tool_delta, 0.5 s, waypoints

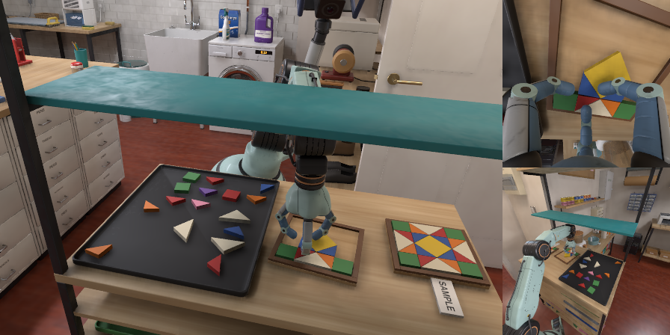R 137 517 642, 4 100 1, 81 -3 -58, 39, tips 0 -27 133, 24 14 133, -24 14 133. Base. Camera 547, 2 47 88, 100 -4 0

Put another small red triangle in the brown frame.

R479323488501498563499t500499500i500500500m499500500 B500500500
